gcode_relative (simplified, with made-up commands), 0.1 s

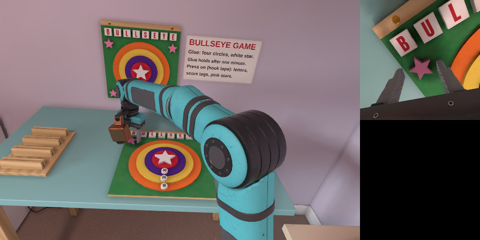R 551 542 34, 0 0 -100, -4 -100 0, 58. Camera -145 188 600, 84 18 -52, 25 -96 8

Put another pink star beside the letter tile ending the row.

G91 G1 X13.7 Y-14.5 Z5.1 A-0.1 B0.0 C-0.4 S61.3
